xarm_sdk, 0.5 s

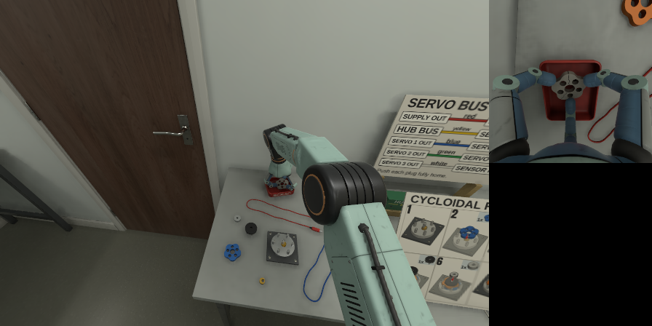R 625 129 23, 6 -22 -97, -97 22 -11, 46, tips 0 -32 133, 25 15 133, -27 15 134. Base. Camera 61 221 625, 74 10 -66, 13 -99 0
arm.set_servo_cartesian([624.8, 128.7, 23.2, -173.5, -11.3, -104.3])
arm.set_gripper_position(273)
arm.move_thumb(0.0, -32.4, 133.2)
arm.move_index(25.4, 14.8, 132.7)
arm.move_middle(-26.6, 15.5, 133.6)
base.move(0.0, 0.0, 0.0)

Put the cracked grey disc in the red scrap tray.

arm.set_servo_cartesian([625.4, 128.8, 15.8, -173.3, -11.2, -104.3])
arm.set_gripper_position(182)
arm.move_thumb(0.0, -30.2, 132.6)
arm.move_index(22.8, 12.7, 131.1)
arm.move_middle(-23.3, 12.7, 131.5)
